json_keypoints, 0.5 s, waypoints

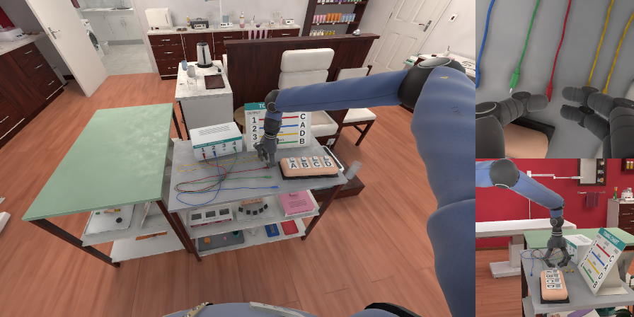R 805 -170 40, 0 1 -100, 95 32 0, 17, tips 0 -21 159, 15 19 160, -15 19 160. Base. Camera 139 -7 753, 70 -1 -71, -2 -100 0
{"arm": {"points": [805.4, -170.6, 159.7, 787.5, -175.5, 39.7, 822.9, -163.6, 39.7], "thumb": [0.0, -20.7, 158.9], "index": [15.2, 19.2, 160.0], "middle": [-15.2, 19.2, 160.1]}, "base": [0.0, 0.0, 0.000]}

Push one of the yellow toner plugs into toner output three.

{"arm": {"points": [863.0, -167.8, 202.3, 844.6, -170.6, 82.3, 881.6, -162.9, 82.4], "thumb": [0.0, -20.6, 158.9], "index": [15.2, 19.1, 160.1], "middle": [-15.2, 19.5, 160.2]}}
